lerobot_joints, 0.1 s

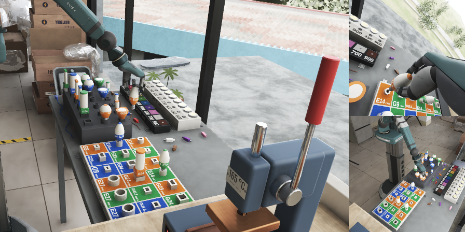R joints -70 57 78 8 0, 288 657 248, 0 -1 -100, 35 94 -1, 16, tips 15 26 124, 15 70 125, 6 44 65. Torso joints 937. Base. Camera 1548 176 787, -80 43 -42, 43 90 10
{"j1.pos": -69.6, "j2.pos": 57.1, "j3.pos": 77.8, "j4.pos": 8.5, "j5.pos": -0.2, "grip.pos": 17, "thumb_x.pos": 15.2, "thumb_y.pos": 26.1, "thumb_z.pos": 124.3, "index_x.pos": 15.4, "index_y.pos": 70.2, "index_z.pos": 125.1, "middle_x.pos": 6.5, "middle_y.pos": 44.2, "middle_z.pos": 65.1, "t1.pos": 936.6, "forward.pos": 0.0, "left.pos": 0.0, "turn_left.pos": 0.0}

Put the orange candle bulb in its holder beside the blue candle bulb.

{"j1.pos": -67.9, "j2.pos": 63.7, "j3.pos": 69.4, "j4.pos": 9.9, "j5.pos": -0.3, "grip.pos": 1, "thumb_x.pos": 16.1, "thumb_y.pos": 36.6, "thumb_z.pos": 121.8, "index_x.pos": 16.3, "index_y.pos": 61.0, "index_z.pos": 123.0, "middle_x.pos": 6.5, "middle_y.pos": 44.6, "middle_z.pos": 64.1, "t1.pos": 936.6, "forward.pos": -0.1, "left.pos": 0.0, "turn_left.pos": 0.0}
